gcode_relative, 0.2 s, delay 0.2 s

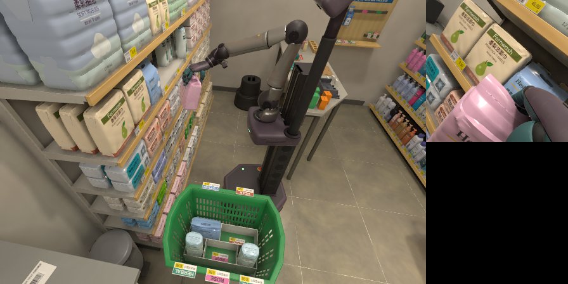R 481 -35 1167, 36 13 -92, 85 36 38, 52, tips 16 17 125, 20 90 128, 4 78 126, -13 85 122, -28 86 109. Base. Camera 381 964 1702, -1 -72 -69, -100 0 2

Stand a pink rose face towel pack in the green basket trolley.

G91 G1 X-5.0 Y50.3 Z-15.0 A-0.1 B0.1 C3.8 S37.1
